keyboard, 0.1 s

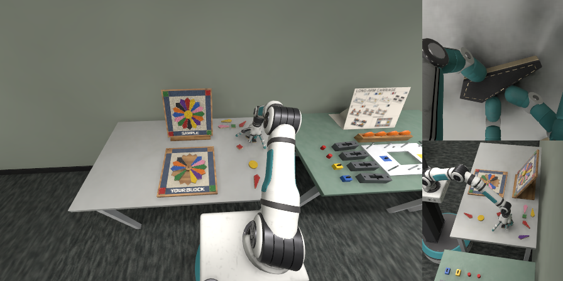R 305 789 700, 0 100 0, 54 0 84, 30, tips 0 -24 133, 108 -35 133, 13 18 132, -13 19 133, -108 -35 133. Base. Camera 798, 0 75 66, 100 0 0

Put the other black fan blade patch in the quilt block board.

> a1 r5 x15 index -2 0 2 little 2 1 1
